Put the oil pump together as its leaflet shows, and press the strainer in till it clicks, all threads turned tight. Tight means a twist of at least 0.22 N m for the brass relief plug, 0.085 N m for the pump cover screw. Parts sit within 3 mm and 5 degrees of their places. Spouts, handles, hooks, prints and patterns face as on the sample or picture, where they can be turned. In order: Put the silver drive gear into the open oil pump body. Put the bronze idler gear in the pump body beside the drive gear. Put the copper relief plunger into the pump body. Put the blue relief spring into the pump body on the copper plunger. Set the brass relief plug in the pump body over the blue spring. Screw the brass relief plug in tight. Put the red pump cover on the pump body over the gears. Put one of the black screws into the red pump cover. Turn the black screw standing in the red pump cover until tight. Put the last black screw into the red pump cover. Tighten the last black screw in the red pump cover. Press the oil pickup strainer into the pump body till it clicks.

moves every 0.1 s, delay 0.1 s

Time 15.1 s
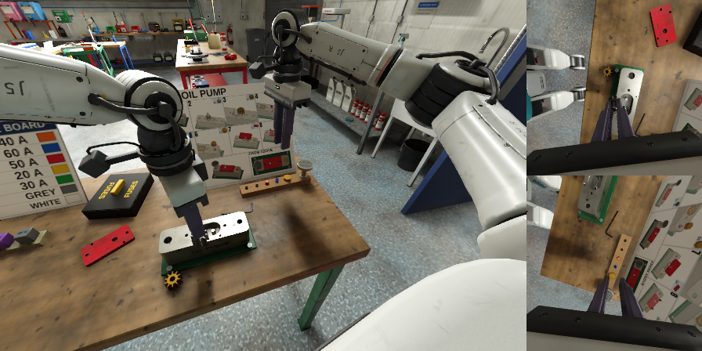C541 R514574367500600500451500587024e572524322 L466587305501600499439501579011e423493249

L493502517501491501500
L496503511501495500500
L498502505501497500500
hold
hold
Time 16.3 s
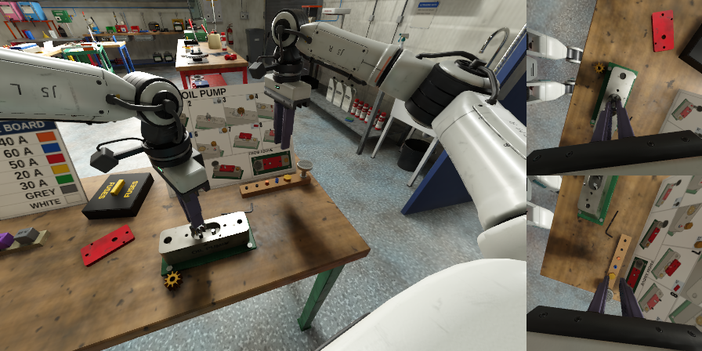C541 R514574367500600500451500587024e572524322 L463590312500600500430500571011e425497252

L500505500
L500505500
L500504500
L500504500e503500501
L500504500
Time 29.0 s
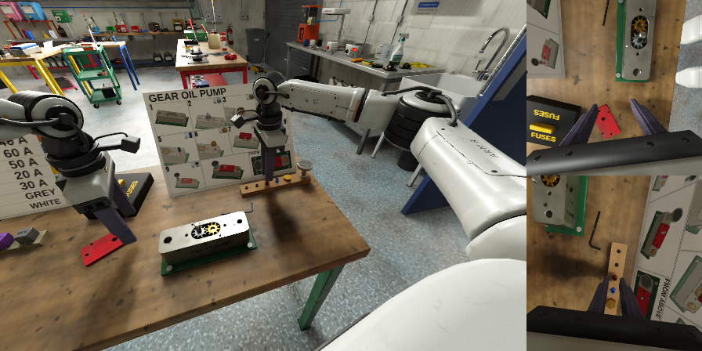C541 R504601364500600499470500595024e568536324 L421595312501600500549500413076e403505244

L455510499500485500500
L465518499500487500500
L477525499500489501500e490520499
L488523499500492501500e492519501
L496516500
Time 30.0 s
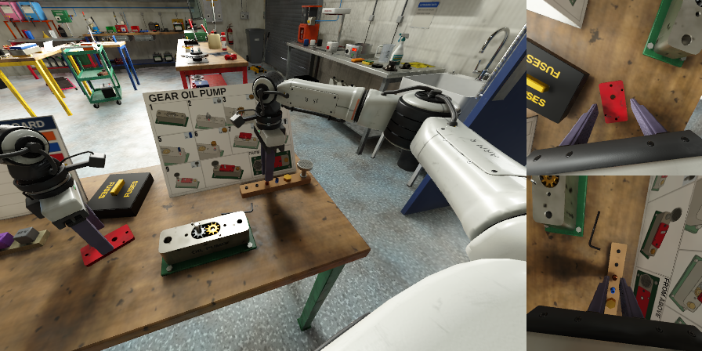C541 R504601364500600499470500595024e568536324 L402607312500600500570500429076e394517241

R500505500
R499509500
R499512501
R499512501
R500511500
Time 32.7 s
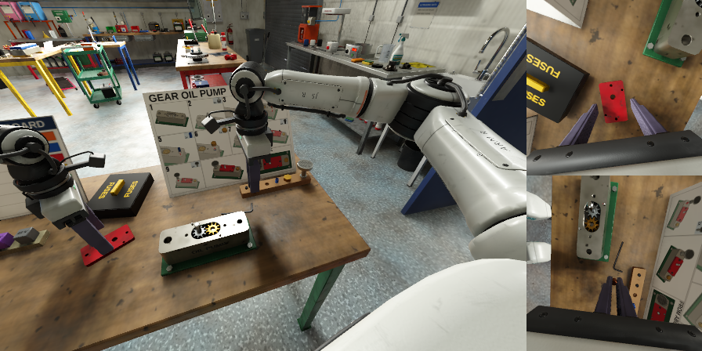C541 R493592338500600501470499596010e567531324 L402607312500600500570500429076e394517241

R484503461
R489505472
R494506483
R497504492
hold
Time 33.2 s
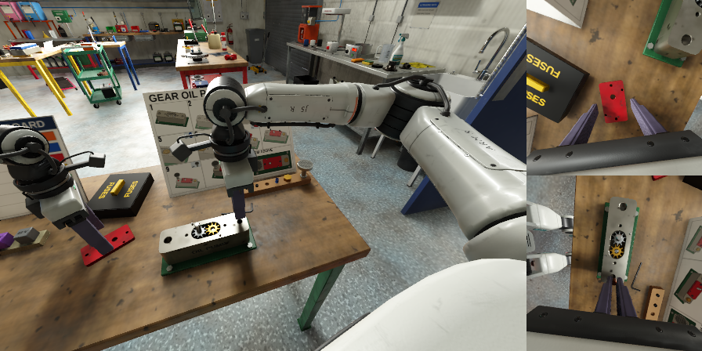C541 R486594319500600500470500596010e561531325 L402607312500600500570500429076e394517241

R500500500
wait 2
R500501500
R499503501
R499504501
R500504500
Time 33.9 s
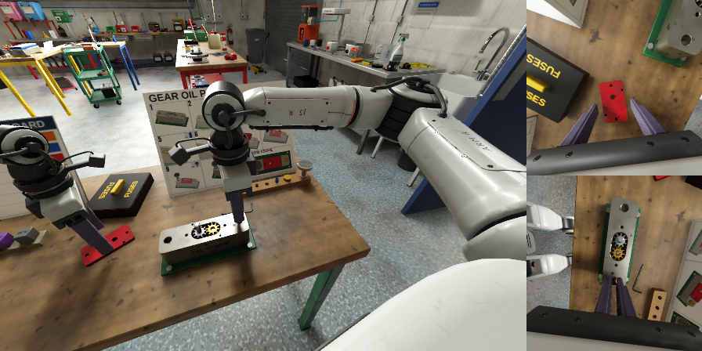C541 R486595319500600500470500596010e561532325 L402607312500600500570500429076e394517241

R500504500
R500504500
R500505500
R500505500
R500504500
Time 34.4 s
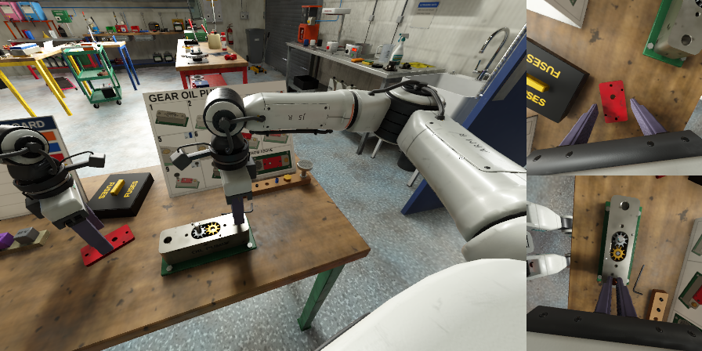C541 R486597319500600500470500595010e561533325 L402607312500600500570500429076e394517241

R500504500
R500503500
hold
hold
R500500500500500500512
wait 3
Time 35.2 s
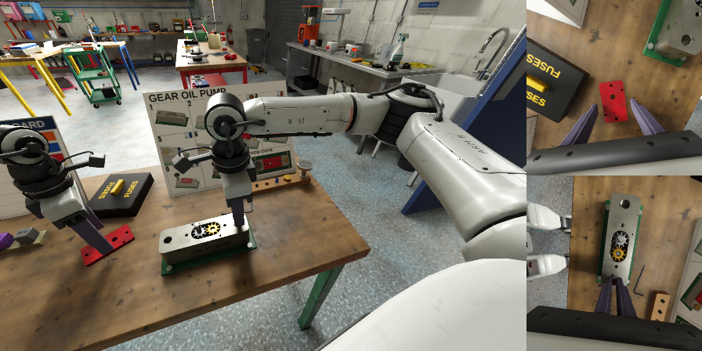C541 R486599319500600500470500595010e561534325 L402607312500600500570500429076e394517241

hold
hold
hold
hold
R502495504
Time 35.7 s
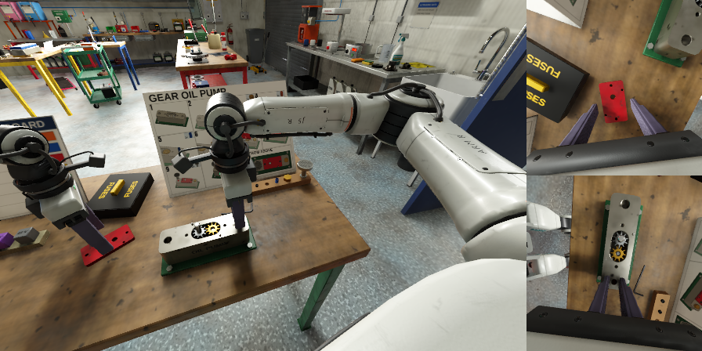C541 R486599319500600500470500595022e561534325 L402607312500600500570500429076e394517241

R505491510500500500503
R511492520
R517495529
R521497537
R523499542
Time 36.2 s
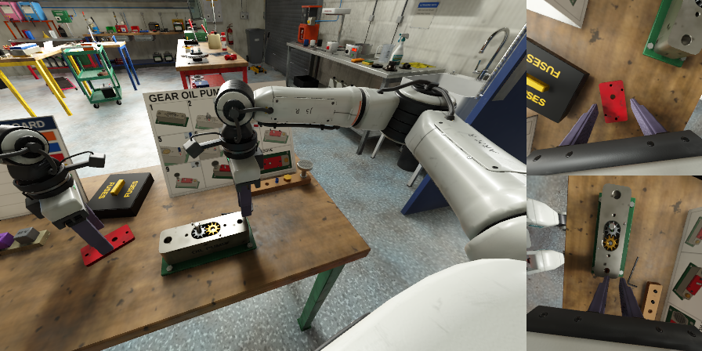C541 R491596327500600500470500595025e566533324 L402607312500600500570500429076e394517241

R525500544
R525500545
R524501545
R523502543
R522505539e503498499
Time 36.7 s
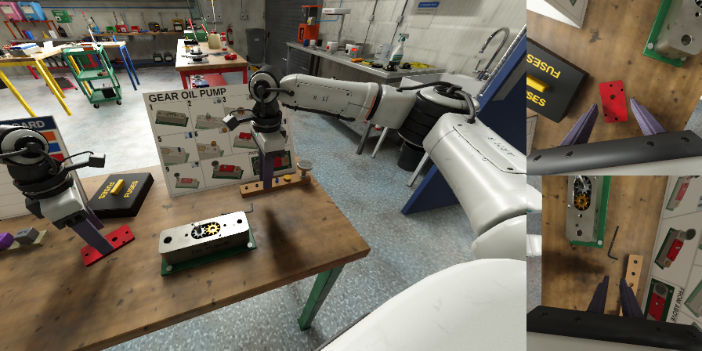C541 R504595352500600499470501595025e573534323 L402607312500600500570500429076e394517241

R518509533
R511511521 L500500500
R505512510
R502508504
hold
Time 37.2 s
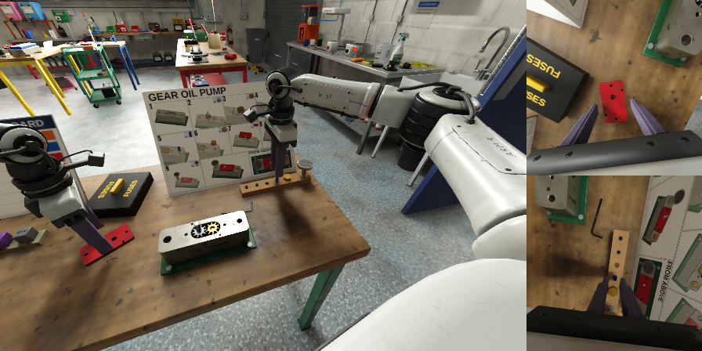C541 R512600366500600499470501595025e573534323 L402607312500600500570500429076e394516241

hold
hold
hold
R500504500
R500509500
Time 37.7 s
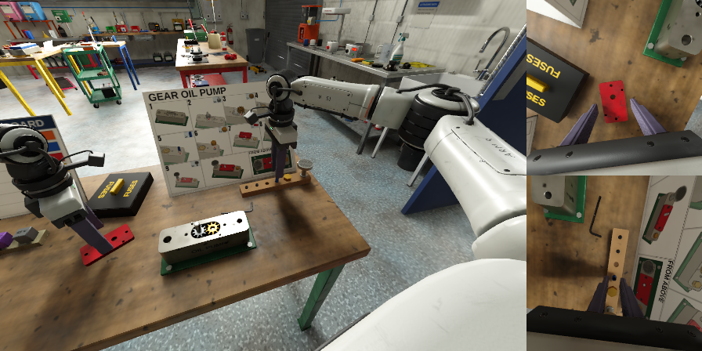C541 R512600367500600500470500595025e574534323 L402607312500600500570500429076e394516241

R500512500
R500512500
R500511500
R500508500
R500504500
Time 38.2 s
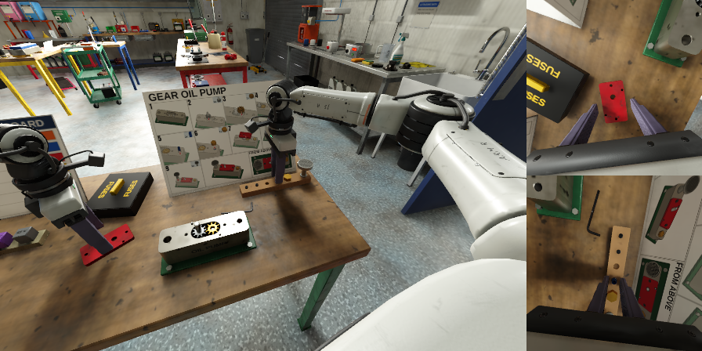C541 R512606367500600500470500595025e574537323 L402607312500600500570500429076e394516241

hold
R500500500500500500483
hold
hold
hold
hold
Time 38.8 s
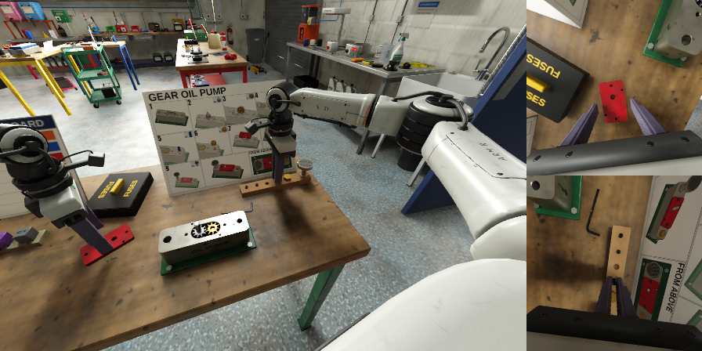C541 R512607367500600500470500595010e574537323 L402607312500600500570500429076e394516241

hold
R500495500
R500488499
R499479497
R496473494
R490470483
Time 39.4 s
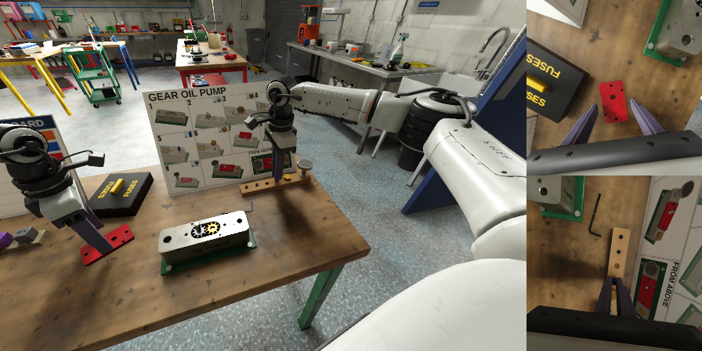C541 R512602366500600500470500596010e574535323 L402607312500600500570500429076e394516241

R484473471
R480483463
R477493458
R476498456
R476500456
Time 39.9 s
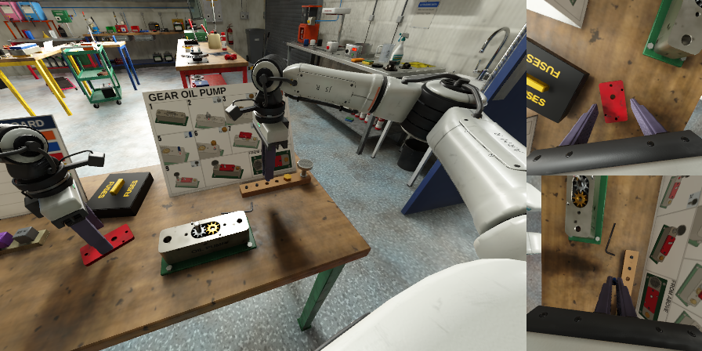C541 R503591350500600500470500595010e573531323 L402607312500600500570500429076e394516241

R476500456
R476500457e485495502
R478501461
R482503467
R487505477
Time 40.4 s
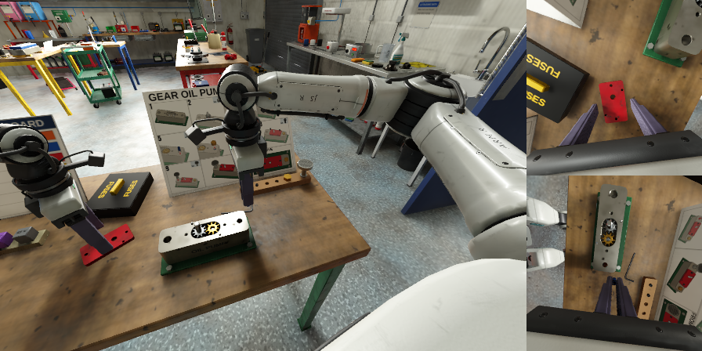C541 R490591326500600501470500595010e565529324 L402607312500600500570500429076e394516241

R492506486
R496504493
hold
hold
hold
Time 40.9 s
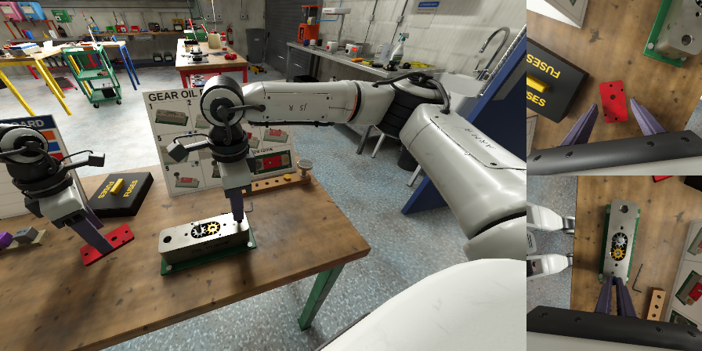C541 R486593319500600500470500595010e561530325 L402607312500600500570500429076e394516241

hold
R500501501
R501503501
R501505500
R500505500
R500505500
R500505500
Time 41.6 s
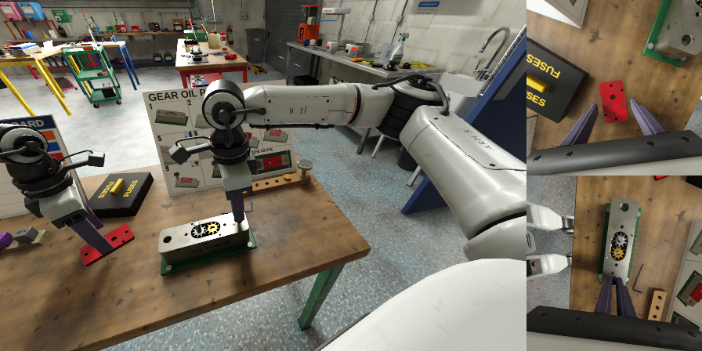C541 R486594319500600500470500595010e561531325 L402607312500600500570500429076e394516241

R500505500
R500505500
R500505500
R500505500
R500504500
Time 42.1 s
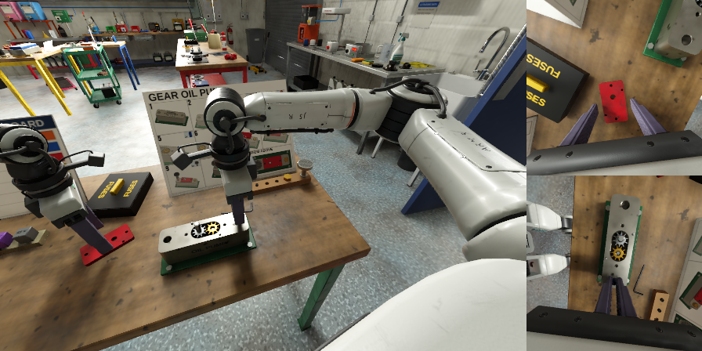C541 R486597319500600500470500595010e561532325 L402607312500600500570500429076e394516241

hold
hold
hold
R500500500500500500512
hold
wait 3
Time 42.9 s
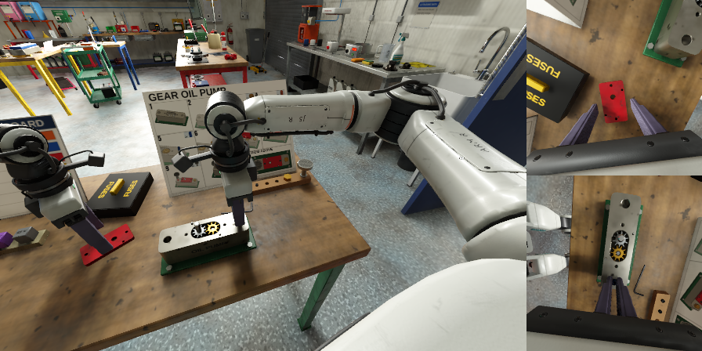C541 R486598319500600500470500595016e561533325 L402607312500600500570500429076e394516241

hold
hold
hold
R502496503
R506492508500500500515
R512491517
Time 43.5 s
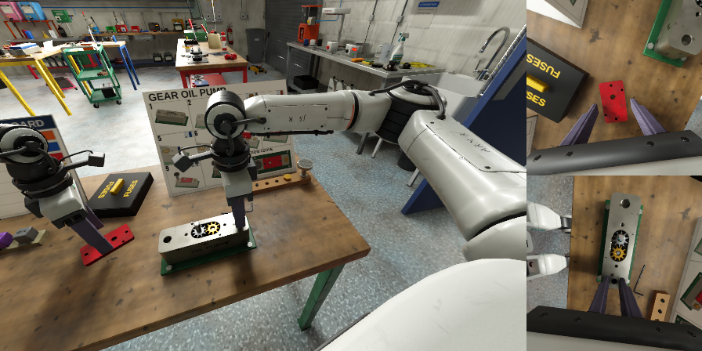C541 R486598319500600500470500595022e561532325 L402607312500600500570500429076e394516241

R518493526
R523496533
R526499538
R528500540
R528500540
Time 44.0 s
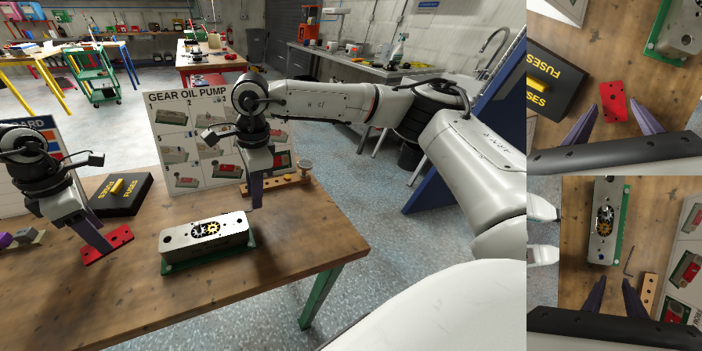C541 R497595334500600500470500595037e571532323 L402607312500600500570500429076e394516241

R527500540
R527501539
R528501539e510498497
R527502539e506497498
R523506534
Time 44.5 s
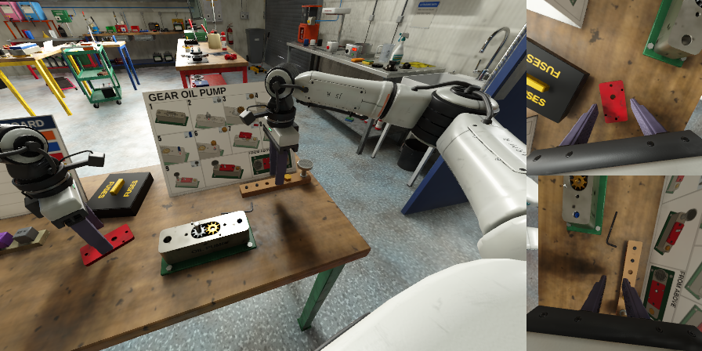C541 R513595357500600499470501595037e579533322 L402607312500600500570500429076e394516241

R519511527
R512513518
R505512508
R501507502
hold
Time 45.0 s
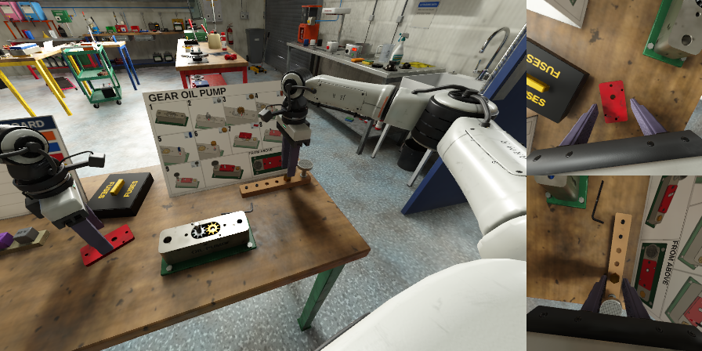C541 R521601369500600499470500595037e579535322 L402607312500600500570500429076e394517241

R500500500
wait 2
R500504500
R500509500
R500513500
R500514500
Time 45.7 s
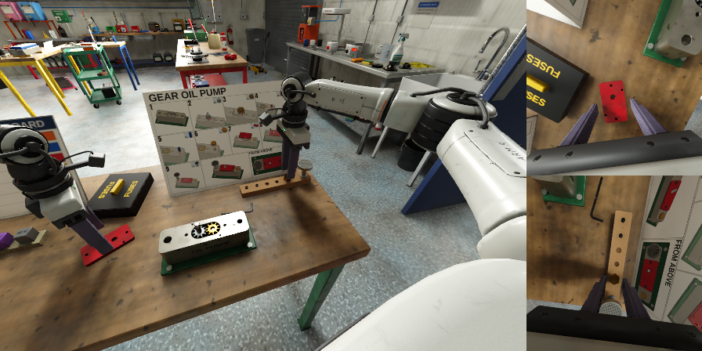C541 R521603369500600500470500595037e579536322 L402607312500600500570500429076e394517241

R500511500
R500508500
hold
R500501500
R500500500500500500463
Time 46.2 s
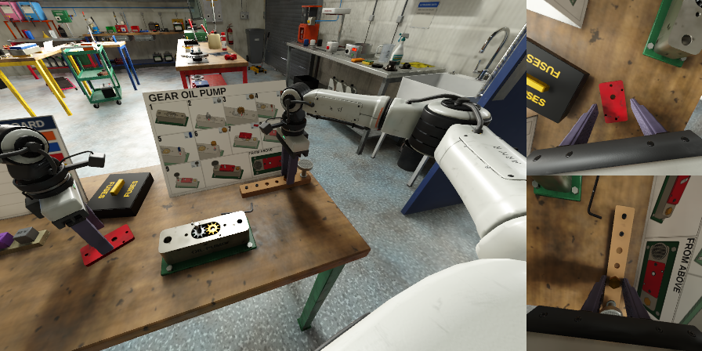C541 R521608369500600500470500595037e579538322 L402607312500600500570500429076e394517241

hold
hold
hold
hold
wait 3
R500494500
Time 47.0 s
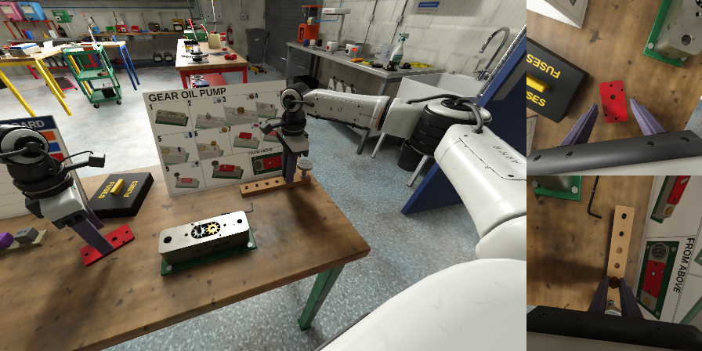C541 R521608369500600500470500595023e579538322 L402607312500600500570500429076e394517241

R499487499500499500500
R497479497500496500500
R495475494500492500500
R490474486500488500500
R486477478500484500500
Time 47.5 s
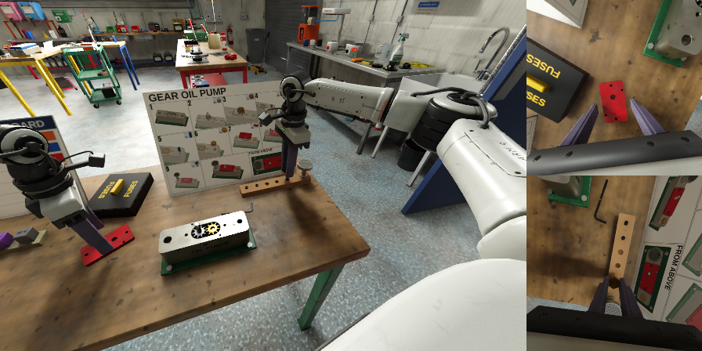C541 R520600368500600500464500593023e579535322 L402607312500600500570500429076e394517241

R481484472500482500500
R478493469499482500500
R478498468499482500500
R478499468499482500500
R478500468500482500500
